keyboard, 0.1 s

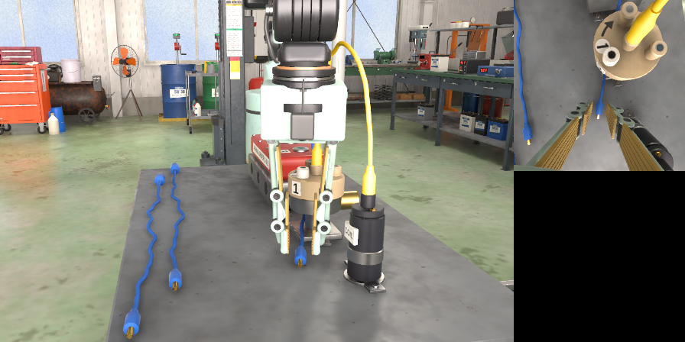R 67 288 704, 0 100 4, 99 0 -10, 35. Camera 331, 0 25 97, 100 1 0

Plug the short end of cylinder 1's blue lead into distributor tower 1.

> f4
